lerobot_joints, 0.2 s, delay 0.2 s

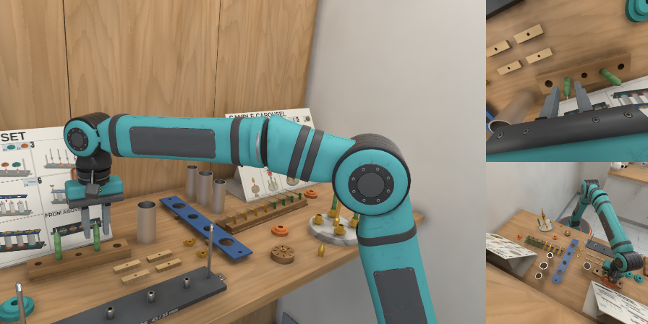R joints -24 17 79 0 84 42, 761 316 76, 0 0 -100, 31 95 0, 29. Camera 56 700 517, 59 -74 -32, -77 -64 8
{"j1.pos": -24.3, "j2.pos": 16.7, "j3.pos": 79.4, "j4.pos": -0.1, "j5.pos": 83.7, "j6.pos": 42.4, "grip.pos": 26}

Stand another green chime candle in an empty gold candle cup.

{"j1.pos": -24.3, "j2.pos": 16.8, "j3.pos": 79.2, "j4.pos": -0.2, "j5.pos": 83.9, "j6.pos": 42.4, "grip.pos": 8}
